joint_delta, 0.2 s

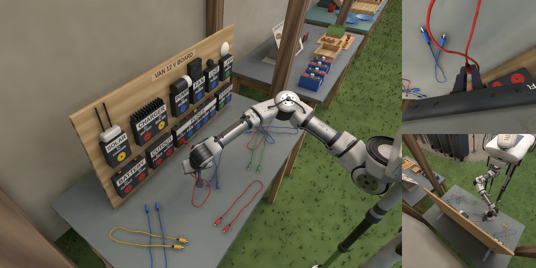R joints 13 107 -107 88 82 -82 110, 819 215 102, 37 -25 -89, 56 83 0, 12. Torso joints 666. Base. Camera 382 733 946, 45 -58 -68, -80 -60 -1

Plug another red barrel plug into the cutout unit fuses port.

R494501506493475554378488 B500500500
